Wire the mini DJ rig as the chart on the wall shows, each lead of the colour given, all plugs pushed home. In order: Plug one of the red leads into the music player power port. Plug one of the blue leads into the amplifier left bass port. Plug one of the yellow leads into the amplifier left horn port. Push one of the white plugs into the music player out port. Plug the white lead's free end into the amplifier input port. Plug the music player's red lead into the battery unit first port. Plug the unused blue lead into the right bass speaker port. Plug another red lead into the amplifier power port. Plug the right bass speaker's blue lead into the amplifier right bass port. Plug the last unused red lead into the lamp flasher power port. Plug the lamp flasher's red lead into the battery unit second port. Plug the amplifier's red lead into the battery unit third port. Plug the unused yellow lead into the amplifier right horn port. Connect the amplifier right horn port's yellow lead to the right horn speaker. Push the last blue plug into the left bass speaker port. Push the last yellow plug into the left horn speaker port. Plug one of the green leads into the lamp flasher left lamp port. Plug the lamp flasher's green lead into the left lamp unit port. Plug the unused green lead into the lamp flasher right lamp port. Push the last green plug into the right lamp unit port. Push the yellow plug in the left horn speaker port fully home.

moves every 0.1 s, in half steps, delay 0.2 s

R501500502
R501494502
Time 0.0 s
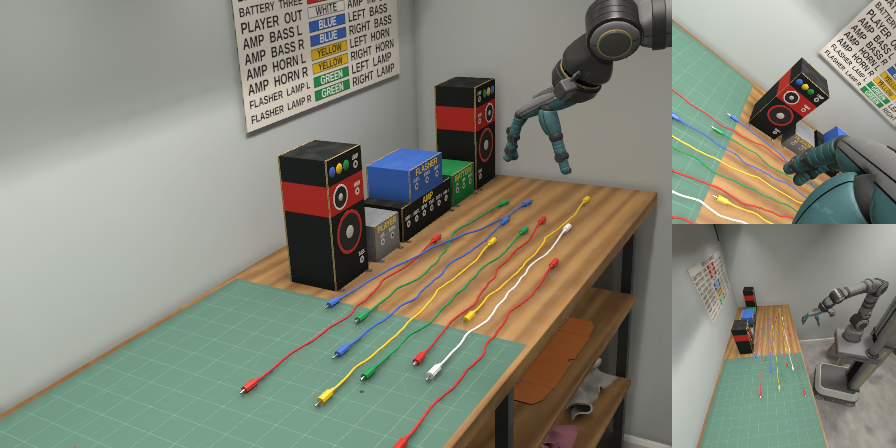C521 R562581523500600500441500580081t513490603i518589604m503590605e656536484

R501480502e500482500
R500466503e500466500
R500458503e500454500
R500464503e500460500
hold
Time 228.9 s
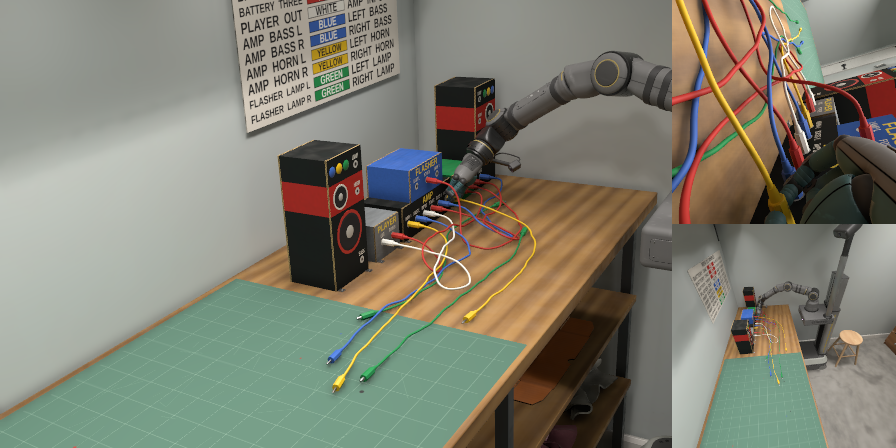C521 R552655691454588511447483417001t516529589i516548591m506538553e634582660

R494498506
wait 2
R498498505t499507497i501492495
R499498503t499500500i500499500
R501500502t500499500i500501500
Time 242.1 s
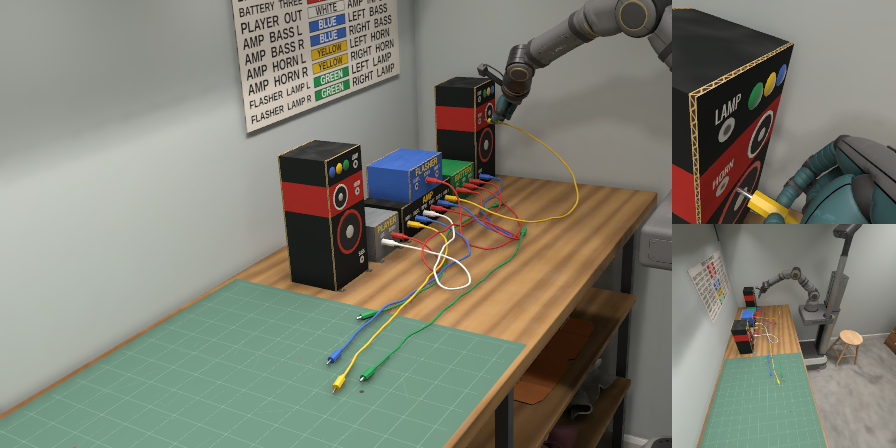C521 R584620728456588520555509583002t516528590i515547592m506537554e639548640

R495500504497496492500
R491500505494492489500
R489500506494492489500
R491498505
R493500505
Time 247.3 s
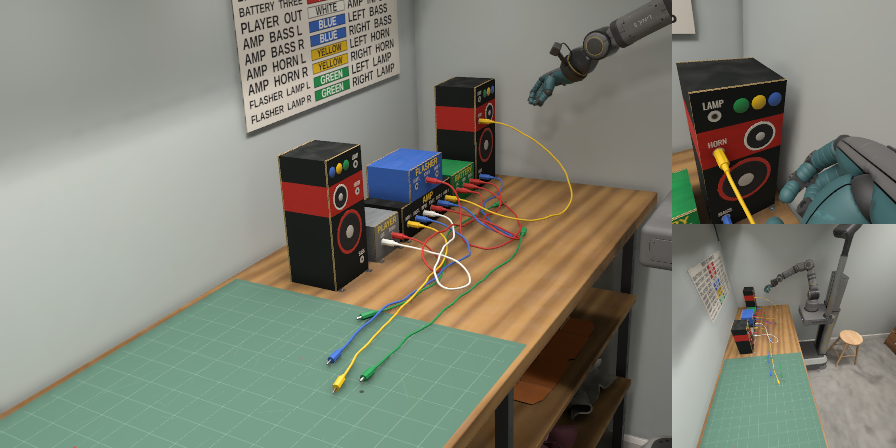C521 R604608717442581489490506599007t515525590i515553592m505536562e686540643

hold
hold
R498500501499500498500
hold
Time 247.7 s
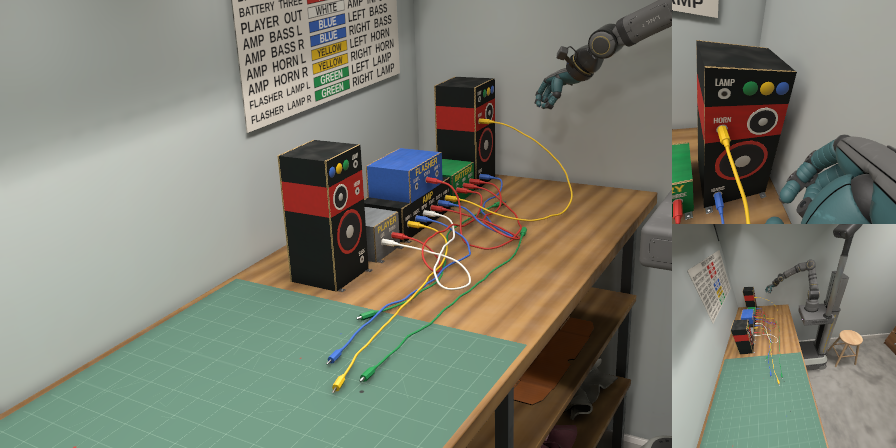C521 R608610714451586488482503598007t515525590i515553592m505536562e689541643

hold
hold
B500502500
B500510500
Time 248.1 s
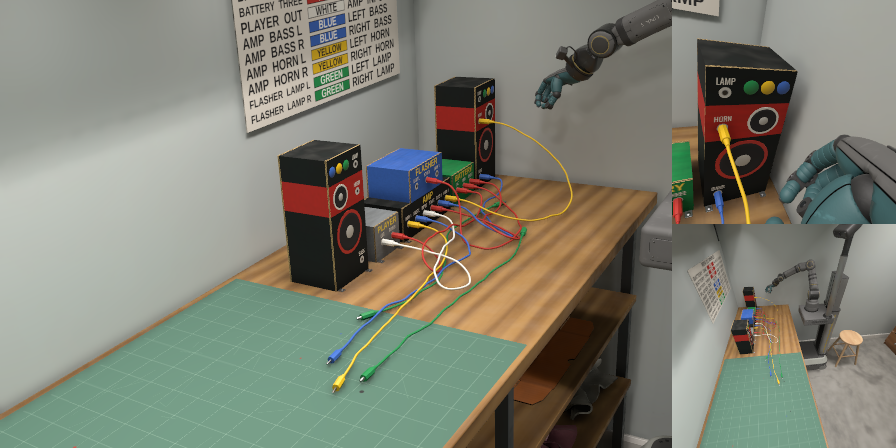C521 R608610714451587488482504598007t515525590i515553592m505536562e689541643

B500522500
B501535500
R496498495 B501545501
B501553501
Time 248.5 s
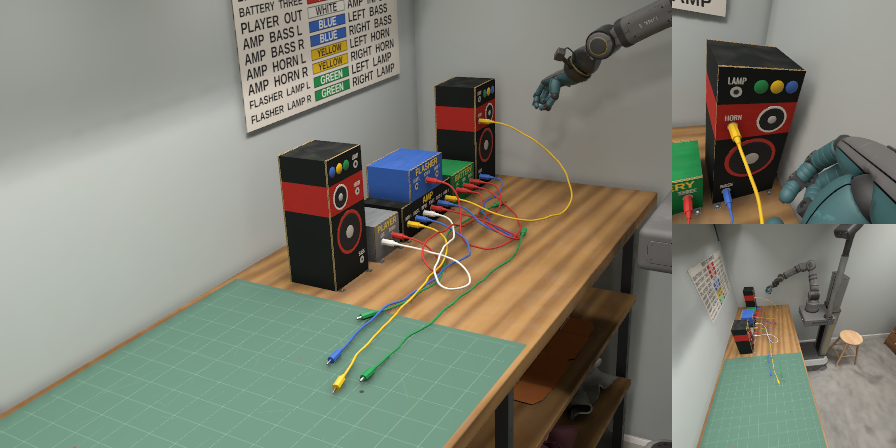C521 R605610710451586488482504598007t515525590i515553592m505536562e687541639

B501560500
B502565500
B502568501
B501569501
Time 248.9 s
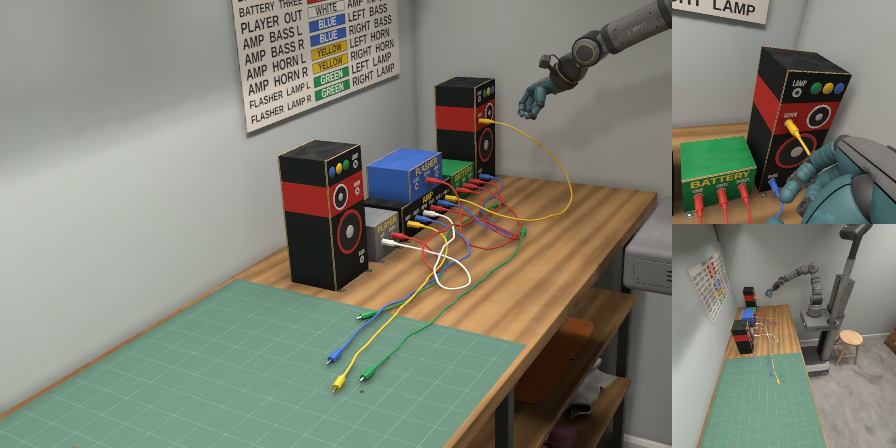C521 R592610691451587488482504598007t515525590i515553592m505536562e675541622

B501567500
B501563500
B501557500
B501549500
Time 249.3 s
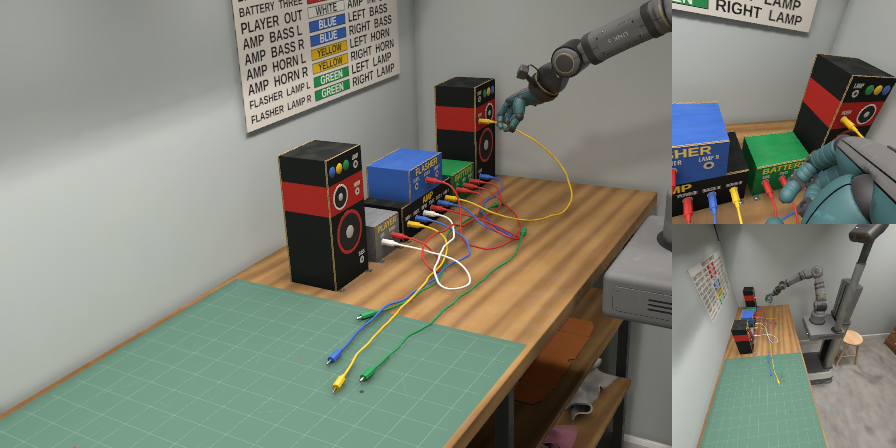C521 R575609667452587488482503598007t515525590i515553592m505536562e659541598

B501539500
B501527501
B500515501
hold
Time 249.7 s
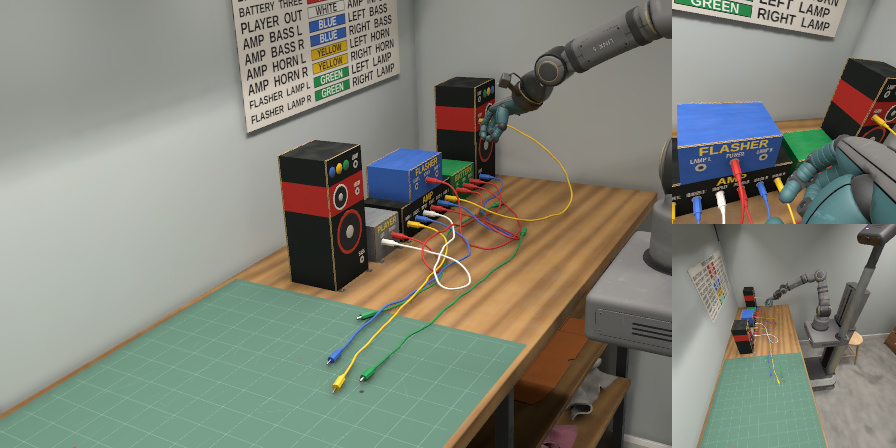C521 R564610651452587488482503598007t515525590i515553592m505536562e647541581

hold
hold
hold
hold
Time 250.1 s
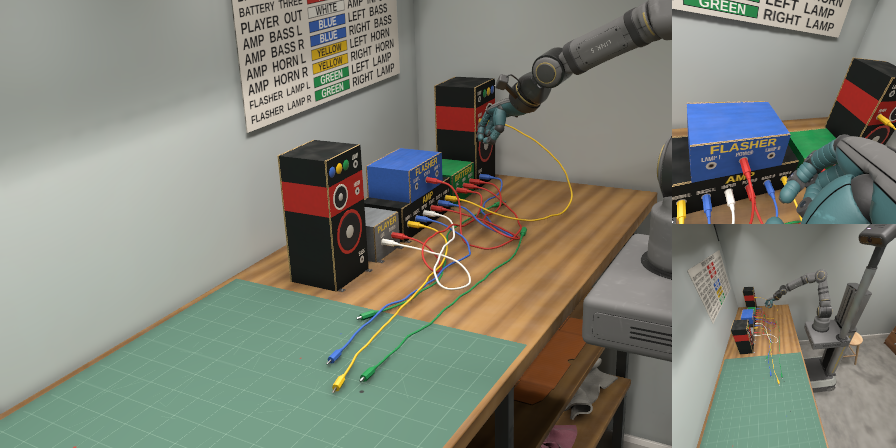C521 R563610649451587488482504598007t515525590i515553592m505536562e645541578

R491504488500498500500t500498500i500503499
R482508474500494500500
R467514456500490500500
R457520441501486502500i499501500
